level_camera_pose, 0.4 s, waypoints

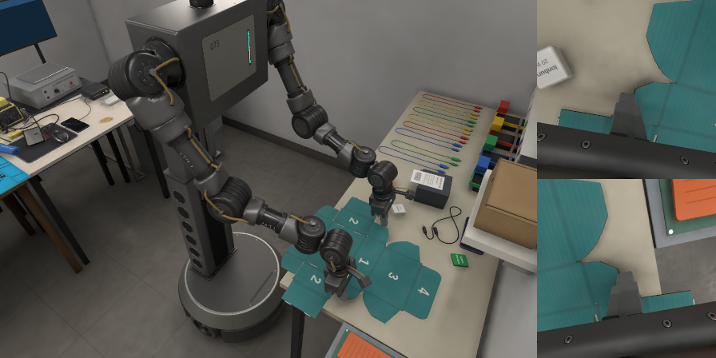R 198 961 531, 18 97 -13, -56 -1 -83, 0. L 386 960 811, 19 97 -12, -55 0 -84, 0. Base. Camera 997, -2 68 74, 100 2 0
R549740383518597487444499417000 L596740453519597488445500416000 B500500500

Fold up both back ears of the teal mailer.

R548742380519597488445500417000 L598742455518597487445499416000
